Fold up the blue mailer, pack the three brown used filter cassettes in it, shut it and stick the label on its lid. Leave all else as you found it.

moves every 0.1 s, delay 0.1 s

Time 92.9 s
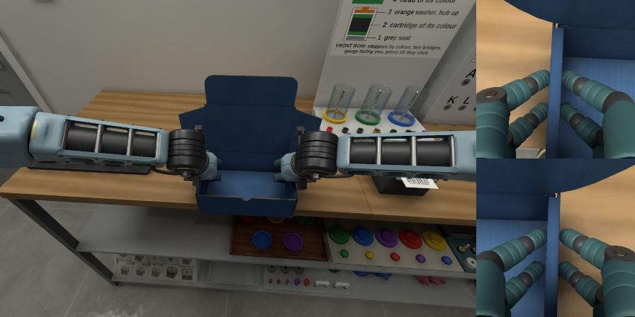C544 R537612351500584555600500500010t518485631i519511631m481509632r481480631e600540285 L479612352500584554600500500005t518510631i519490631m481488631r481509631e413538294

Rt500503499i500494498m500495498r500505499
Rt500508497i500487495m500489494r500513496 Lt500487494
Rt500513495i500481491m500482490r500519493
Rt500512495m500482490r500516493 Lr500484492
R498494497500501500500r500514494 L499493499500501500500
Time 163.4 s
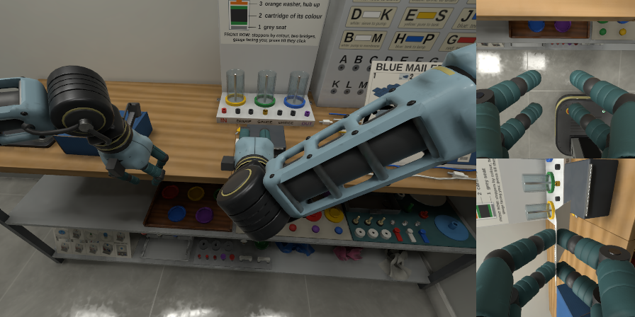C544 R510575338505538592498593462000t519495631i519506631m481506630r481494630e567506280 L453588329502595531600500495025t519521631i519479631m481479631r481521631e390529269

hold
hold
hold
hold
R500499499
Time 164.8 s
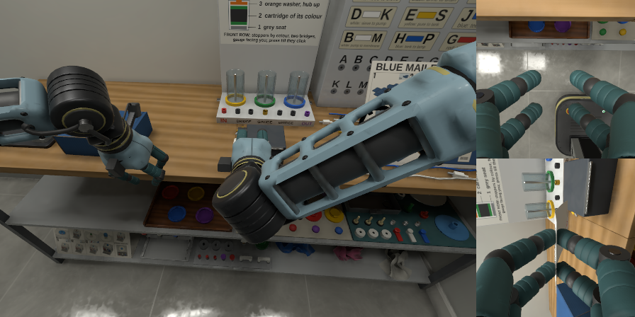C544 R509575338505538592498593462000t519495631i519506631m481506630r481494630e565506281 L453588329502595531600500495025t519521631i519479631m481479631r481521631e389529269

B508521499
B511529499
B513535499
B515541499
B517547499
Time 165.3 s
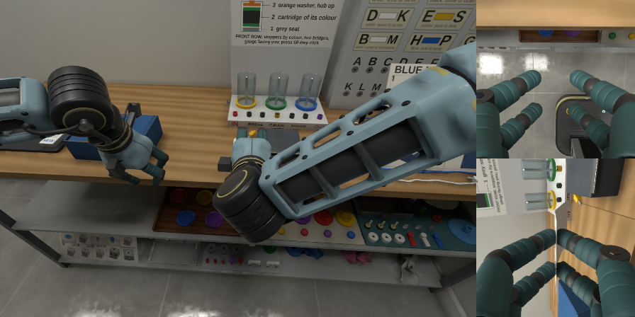C544 R509575338505538592498593462000t519495631i519506631m481506630r481494630e568506280 L453588329502595531600500495025t519521631i519479631m481479631r481521631e391529268

B518552499
B520556498
B522559498
B524563498
B524565499
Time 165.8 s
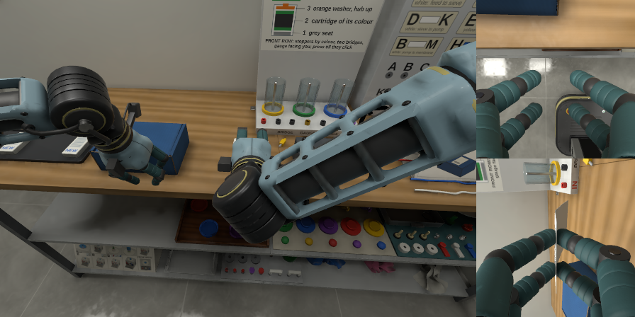C544 R509575338505538592498593462000t519495631i519506631m481506630r481494630e566506281 L453588329502595531600500495025t519521631i519479631m481479631r481521631e389529269

Ri500487493 B524566498
B524567498
B525567498
B524566498
B523563498
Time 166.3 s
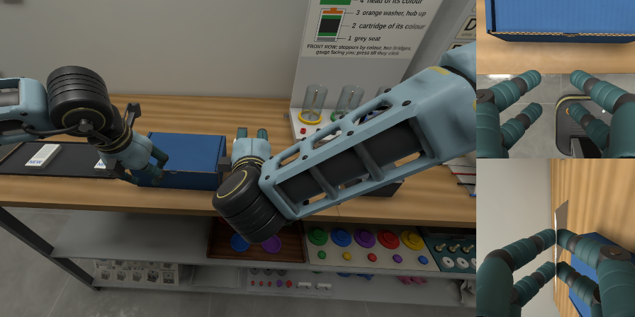C544 R509575338505538592498593462000t519495631i519506631m481506630r481494630e569506279 L453588329502595531600500495025t519521631i519479631m481479631r481521631e393529267

B522561499
B521557499
B520553499
B518548498
B516543499
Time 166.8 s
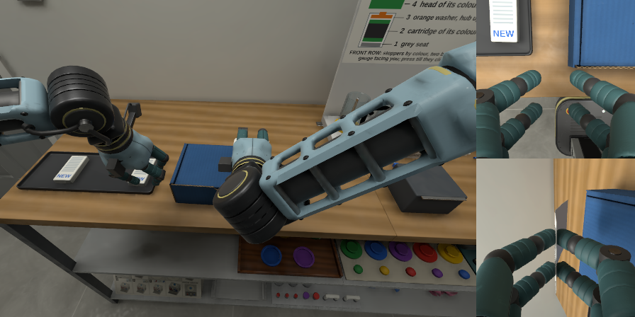C544 R510575338505538592498593462000t519495631i519506631m481506630r481494630e569506279 L454588329502595531600500495025t519521631i519479631m481479631r481521631e393529267

B514537499
B511531499
B508524499
B506517500
B504509500
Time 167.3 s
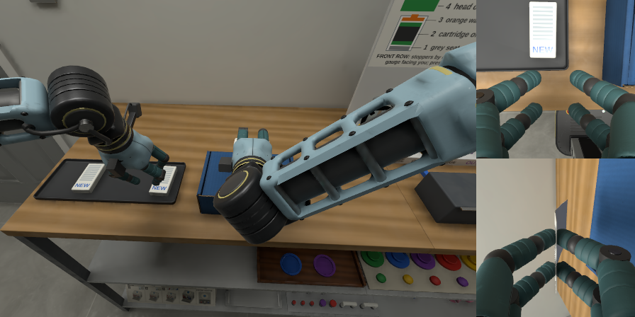C544 R510575337505538592498593462000t519495631i519506631m481506630r481494630e568506280 L454588329502595531600500495025t519521631i519479631m481479631r481521631e392529268

hold
hold
hold
hold
hold
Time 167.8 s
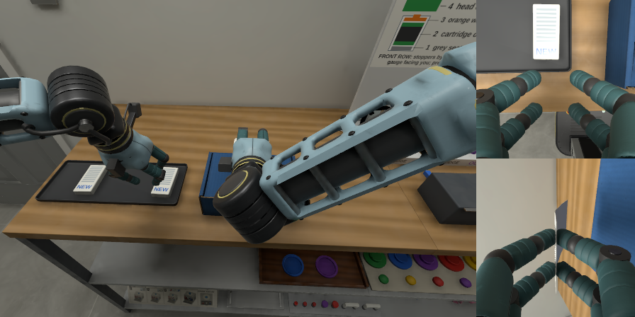C544 R509575338505538592498593462000t519495631i519506631m481506630r481494630e566506280 L453588329502595531600500495025t519521631i519479631m481479631r481521631e389529269

hold
hold
hold
R509509502 Lt500495500i500504500m500504500r500496500
R516519505 Lt500494500r500495500
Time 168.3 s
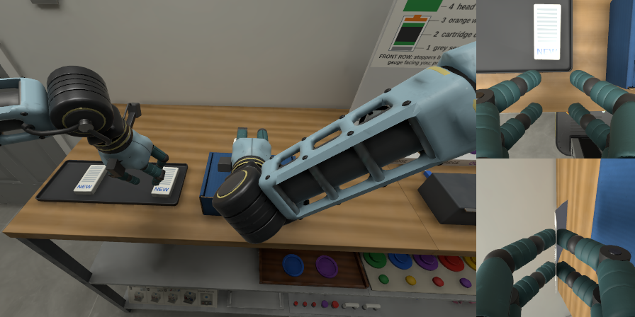C544 R509575338505538592498593462000t519495631i519506631m481506630r481494630e566506280 L453588329502595531600500495025t519520631i519479631m481479631r481521631e390529269

R519527507 Li500504500m500504500
R517529506 Lt500497500i500504500m500504500r500495500
R512528502e497514511 Lt500497499i500503499m500503499r500497499
R507526498e494512510 L503499501499500499500t500492497i500510497m500510497r500490497
R503522492497500501500e494510507 L515497511496501494500t500498499i500502499m500502499r500497499
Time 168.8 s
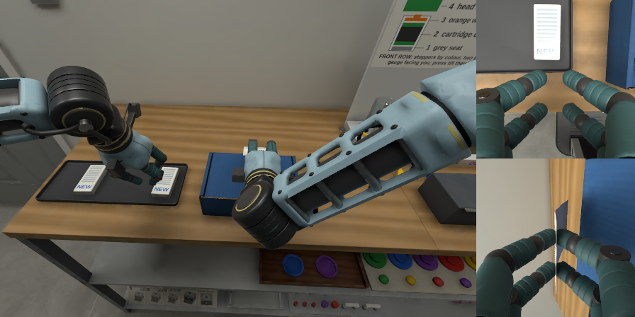C544 R515585340505538592498593462000t519495631i519506631m481506630r481494630e567511284 L453588329502595531600500495012t519513631i519485630m481485630r481515630e390529268

R500519488495500501500 L531494523492502488500t500496499i500507498m500506498r500493498
R500517486493500501500 L548491537487503481500t500504502i500497502m500497502r500503502
R501516486491500501500 L561488546485504476500r500504502
R500516487489500501500 L568487551483504473500t500504501m500497502
R500515489489500501500 L572488551483504473500
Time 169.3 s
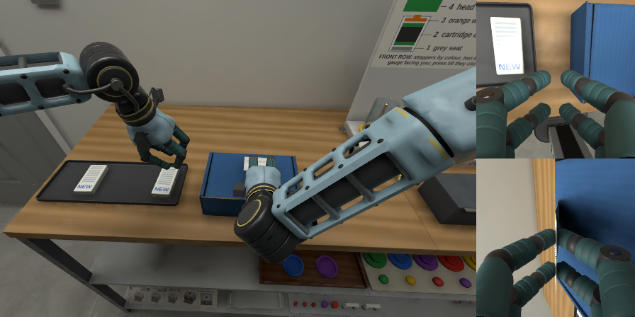C544 R515593336505545589497589455000t519495631i519506631m481506630r481494630e566514286 L468585341522596517598479493009t519513631i519487631m481487631r481512631e398528278

R500510492492500500500 L576493545485504475500
R500506495495500500500 L581499536488503478500
L585508521492502485500e566519534
R501500498 L586515509496501491500e564514524
L576523500
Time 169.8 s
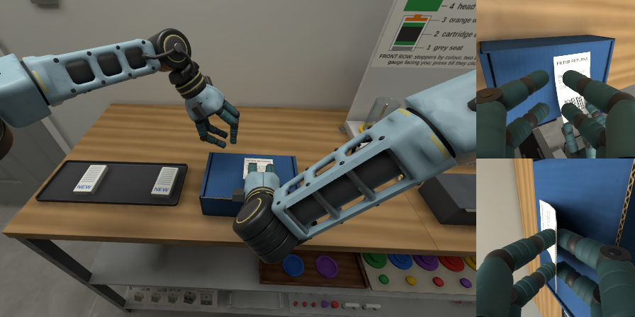C544 R515597333505553585497585447000t519495631i519506631m481506630r481494630e567515286 L499584356549587497587451496011t519514631i519486631m481486631r481514631e421534297

L560529496
L537532496
L519533497
L506528498
L501522498
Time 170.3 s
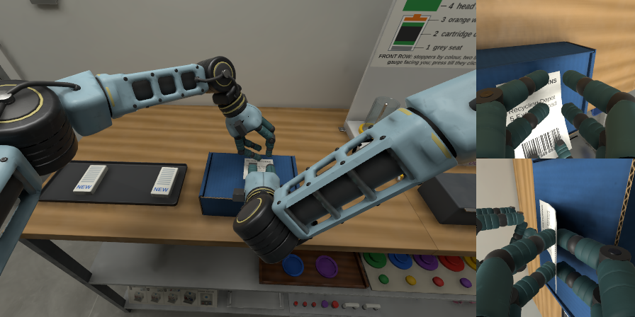C544 R515597333505553585497585447000t519495631i519506631m481506630r481494630e567515286 L518596356551586497586449496012t519514631i519486631m481486631r481514631e437540302

L500518498
L500515499
L500511499
hold
Li500494502m500495502
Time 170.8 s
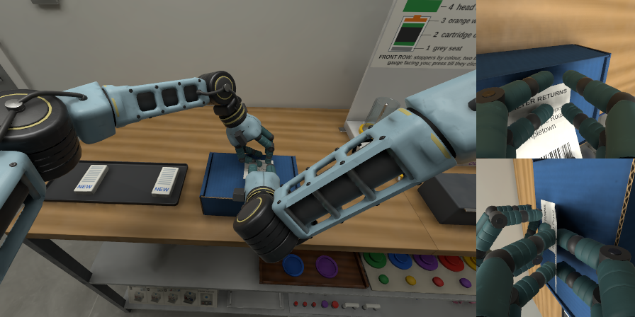C544 R515597334505553585497585447000t519495631i519506631m481506630r481494630e568515287 L518601357551586498586449496006t519514631i519491629m481491629r481514631e437543303

Li500492503m500493503
Li500491504m500491503
Li500490505m500490504
R501499500499500501500t500504498i500493497m500495498r500505498 Li500488505m500489504
R501498501497500501500t500499500i500499500m500499500r500501500 Li500487505m500488504
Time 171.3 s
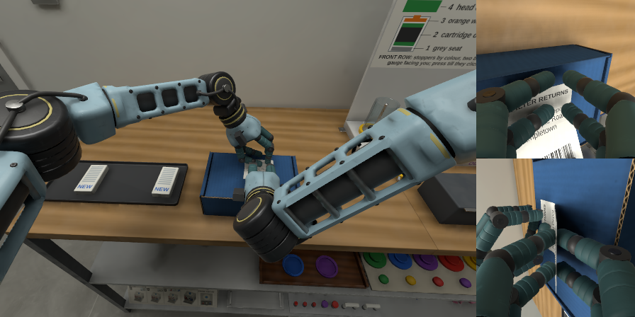C544 R515597334505553585497585447000t519495631i519506631m481506630r481494630e568515287 L518601357551586498586449496006t519514631i519492629m481491629r481514631e437543303

R501498502495500501500t500498500i500502500m500502500r500498500 Li500486505m500487505
R501497503494500501500t500496500i500504500m500504500r500496500 Li500485505m500487505
R501498504494500501500t500489500i500511500m500511500r500489500 Li500485505m500486505
R501497505494500500500t500488500i500516500m500513500r500488500 Li500484505m500485505
R502498505490500500500i500515500m500509500e508496496 Li500483505m500485505
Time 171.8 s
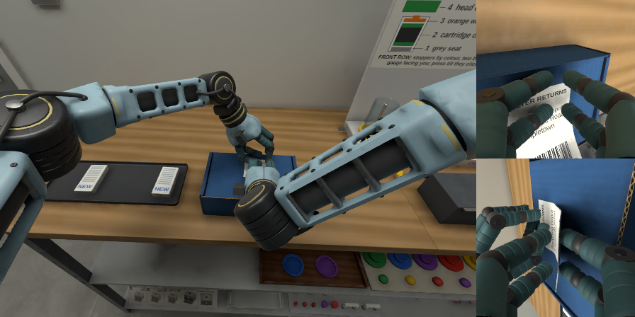C544 R515596335504559581496581442010t519486631i519513631m481513631r481487631e570514287 L518601357551586498586449495008t519514631i519490629m481490630r481514631e437543304

R502499505485500501500i500512499e512495495 Lm500484505
R502500505478500502500 Li500482505m500483504
R502501505471500502500i500504500 Li500481505
R501502504466500503500 L502508499499500500500m500482505
R500503504463500503500i500500501 Li500480506
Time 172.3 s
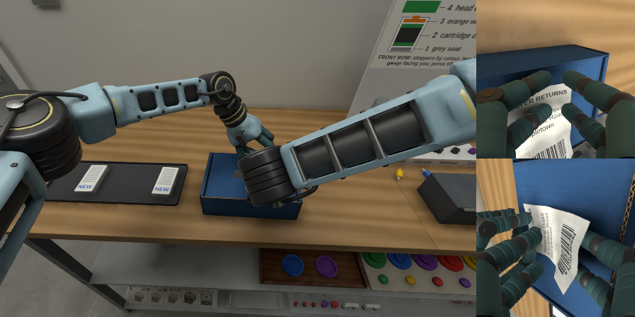C544 R515597336504581559496559419029t519480631i519526630m481520631r481480631e576514286 L518601357551586498586449495009t519514631i519489630m481489630r481514631e437543304

R500503503463499504500i500499501 Lm500482505
R500503500464499504500i500498501 Li500480505m500481504
R500503496467499504500 Li500480505
R499503491471499503500i500499500 Li500479505m500481504
R499502489478499502500
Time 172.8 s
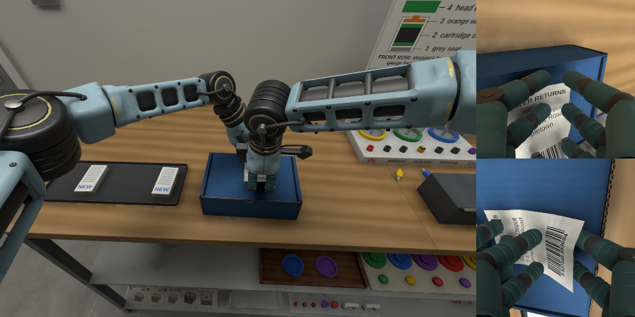C544 R515598336501598519494519402024t519480631i519520631m481520631r481480631e579522290 L518601357552586498585448496010t519514631i519488631m481488631r481514631e437543304

R499500491i500502500 Lm500481504
R500500496494500501500i500499500 Li500478505m500480504
hold
hold
Li500478505m500480504
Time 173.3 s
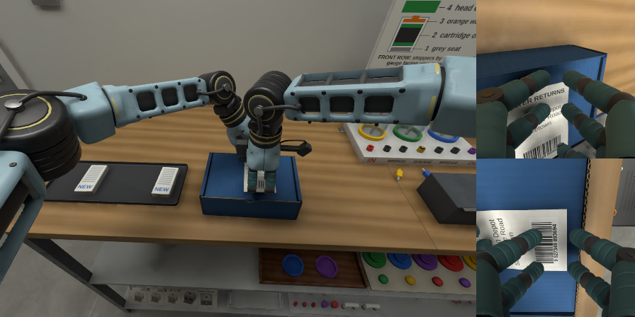C544 R515599333500600503495503400024t519480631i519520631m481520631r481480631e578526292 L518601357552586499585448496010t519514631i519487631m481487631r481514631e437543304

Li500477505
hold
R501501501 Lm500480504
R501501502 Li500477504m500479504
Li500476504
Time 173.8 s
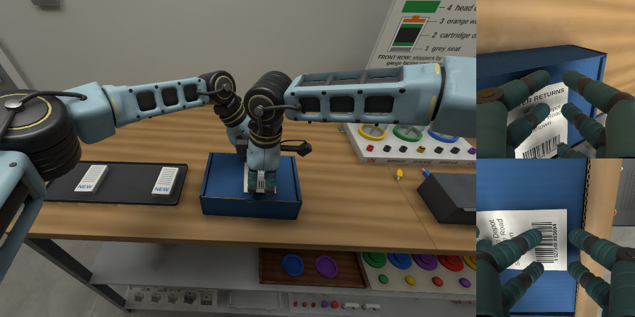C544 R515599333500600503495503400024t519480631i519520631m481520631r481480631e578526292 L518601357552586499585448496010t519514631i519487631m481487631r481514631e437543304

R500501502
hold
R500501501
hold
L499509499t500505500i500471503m500474503r500505500
L499501499t500517500i500457499m500460499r500517500
R500499501 L498490499t500523500i500446495m500449495r500523500
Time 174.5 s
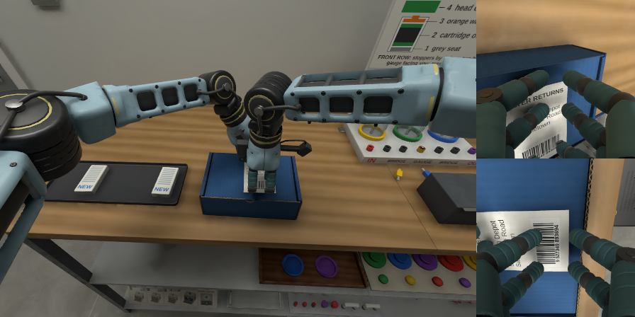C544 R515599333500600503495503400024t519480631i519520631m481520631r481480631e578526292 L518600357552585498585448495013t519515631i519486631m481486631r481515631e437543304

R500490503501500499500 L486480498i500445492m500448493
R499481507503500499500 L472474497i500451490m500455491
R499483514505500499500 L453470495i500465490
R499492520506500499500 L438467492500500500500i500488496m500503501
R500506516506500500500 L428467484503500504500i500522506m500524506e442479476
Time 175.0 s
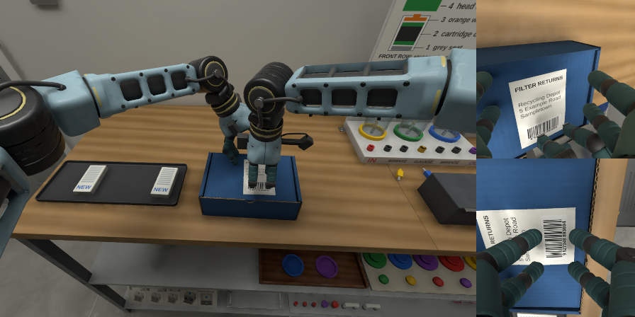C544 R515595335500600506495506400024t519480631i519520631m481520631r481480631e578524290 L512593355551586498586449496090t519538631i519431625m481433625r481537631e431539301

R501518510 L424471478506499508500i500529506m500527506e440477469
R505523506503501500500r500498501 L423476466510499515500i500527505m500520503r500489500
R507521505501503501500r500495501 L423481455514499522500m500511501r500477501
R502517500 L430486451519498527500r500488500
R501513499498501501500r500499500 L433489449521496529500r500497500
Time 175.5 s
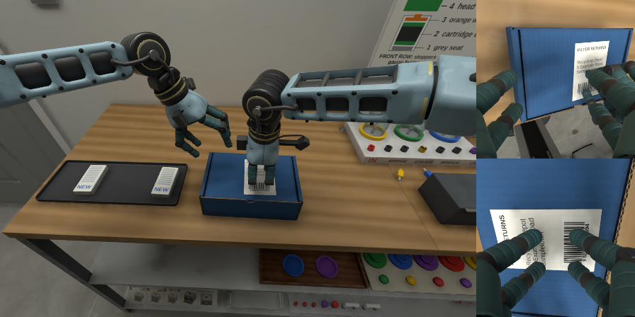C544 R515600339501599512496512401024t519480631i519520631m481520631r481481631e577526291 L483582347539592508592461494063t519538631i519459631m481460631r481541631e408529288

R501510500490501501500 L441491453520496528500i500502500
R501509502483500501500m500500501 L450493460517496524500r500501500e474492463
R501508502484500501500i500502501 L467496474511497517500r500501500
R501507501m500502501
hold
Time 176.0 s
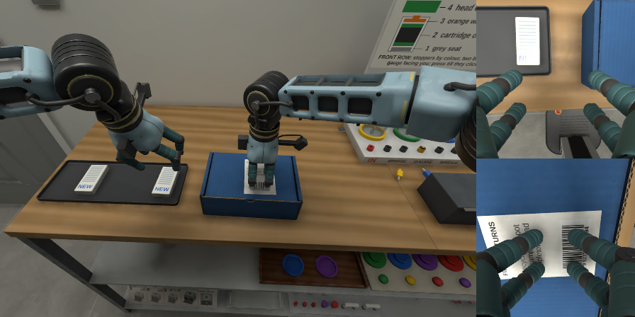C544 R515602341500600500494500400022t519481630i519519631m481519631r481481630e574531295 L460579331506594533600496494060t519538631i519462631m481462631r481537631e393524271

R501508498497500500500t500498501
Rt500497502r500497502 L500500499
hold
Rt500496502r500496502
Rt500496502r500496502
R501508498
Rt500495502r500495503 L500500501
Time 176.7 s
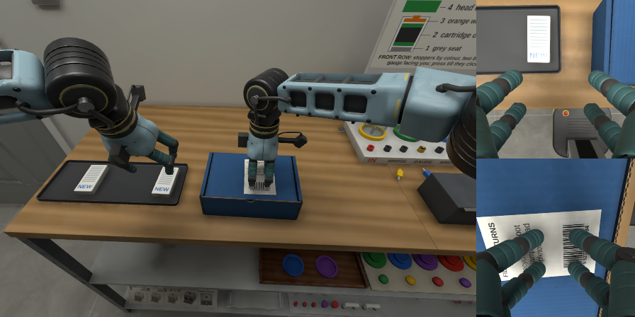C544 R515602341500600496494496400022t519482630i519520631m481520631r481482630e573532295 L458579329502594534600500495060t519538631i519462631m481462631r481538631e393524270

hold
Rt500495502
Rt500495502
Rt500494502r500494502
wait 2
R501498499t500482502i500510500m500510500r500482502
R502487498t500471500i500518500m500518500r500471500
R507475497500499500500t500469499m500516500r500469499
R515465492503499500500t500485498r500484498
